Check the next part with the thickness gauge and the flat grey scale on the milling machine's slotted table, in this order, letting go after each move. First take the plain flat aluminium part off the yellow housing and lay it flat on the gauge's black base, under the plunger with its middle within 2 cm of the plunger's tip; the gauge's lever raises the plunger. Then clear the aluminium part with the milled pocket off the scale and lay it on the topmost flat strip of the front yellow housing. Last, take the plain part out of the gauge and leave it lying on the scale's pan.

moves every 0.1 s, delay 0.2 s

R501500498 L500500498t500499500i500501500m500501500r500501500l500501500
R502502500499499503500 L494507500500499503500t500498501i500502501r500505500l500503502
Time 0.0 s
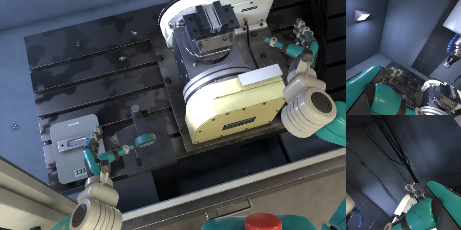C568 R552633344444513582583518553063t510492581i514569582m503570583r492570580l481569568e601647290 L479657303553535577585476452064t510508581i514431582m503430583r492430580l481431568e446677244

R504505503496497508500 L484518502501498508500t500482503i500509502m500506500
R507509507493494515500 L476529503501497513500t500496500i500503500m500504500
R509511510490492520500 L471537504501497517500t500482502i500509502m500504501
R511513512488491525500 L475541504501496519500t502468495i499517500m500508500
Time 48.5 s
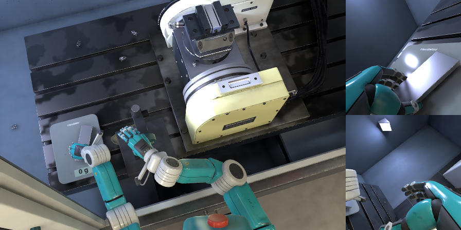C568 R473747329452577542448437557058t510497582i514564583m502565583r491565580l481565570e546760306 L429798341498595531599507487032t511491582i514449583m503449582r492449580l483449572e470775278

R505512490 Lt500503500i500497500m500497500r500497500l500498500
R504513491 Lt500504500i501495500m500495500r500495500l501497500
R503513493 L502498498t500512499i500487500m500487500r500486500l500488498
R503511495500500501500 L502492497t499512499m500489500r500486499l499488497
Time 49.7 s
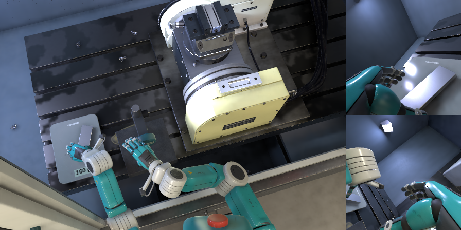C568 R477749323452577542448437557059t510495582i514564583m502565583r491565580l481565570e548764306 L433783336495588546597515481058t510504582i514435582m503435582r492435580l482435569e469783273

R534482490e522487508 L511483490509504503500
R536484490e527486508 L507490494506503502500
R534485490e524489506
R529488491
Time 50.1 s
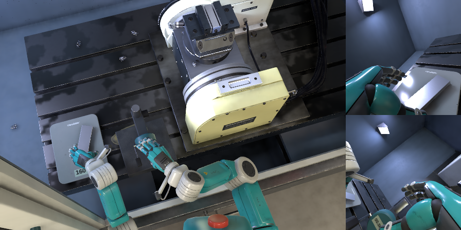C568 R490741319451577542448436557058t510497582i514565583m502565583r491565580l481565570e556758310 L437776332494581558595523478058t510503582i514435582m503435582r492435580l482435569e470787269

R522490493
R513494496
hold
hold
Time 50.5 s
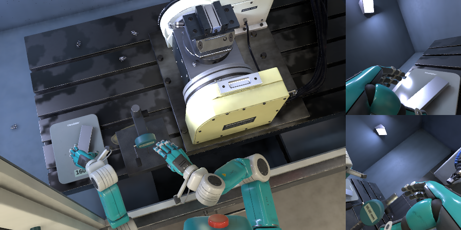C568 R500737316451577542448436557058t510497582i514565583m502565583r491565580l481565570e562756311 L437776332494581558595523478058t510503582i514435582m503435582r492435580l482435569e469788269

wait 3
L500500500
R500499499 L500500501
L500499500
hold
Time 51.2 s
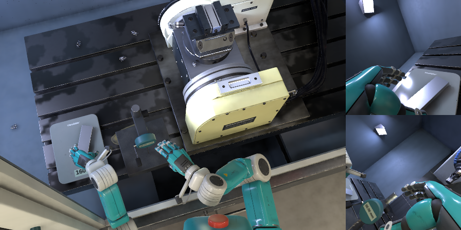C568 R500737316452577542448436557058t510497582i514565583m502565583r491565580l481565570e562756311 L437776333494581558595523478058t510503582i514435582m503435582r492435580l482435569e469787269

hold
hold
hold
hold
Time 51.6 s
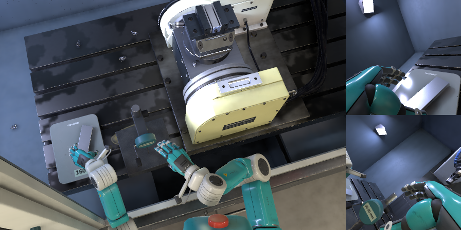C568 R499737316452577542448436557058t510497582i514565583m502565583r491565580l481565570e562756311 L437776333494581558595523478058t510503582i514435582m503435582r492435580l482435569e469787269

hold
hold
hold
hold
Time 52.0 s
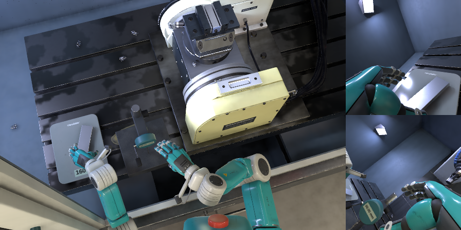C568 R499737316452577542448436557058t510497582i514565583m502565583r491565580l481565570e562756311 L437776333494581558595523478058t510503582i514435582m503435582r492435580l482435569e469787269

done
